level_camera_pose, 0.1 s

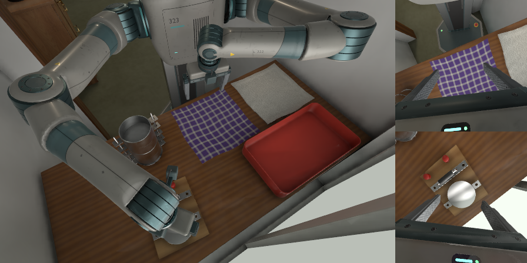R -90 630 78, 0 100 1, 93 0 -36, 119. L 7 596 543, -7 97 22, 96 0 29, 128. Base. Camera 1527, -3 86 52, 100 3 0
R477658269500600501593500464119 L502649386493597522596500529128 B500500500

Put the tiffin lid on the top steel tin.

R478660269500600500593500464119
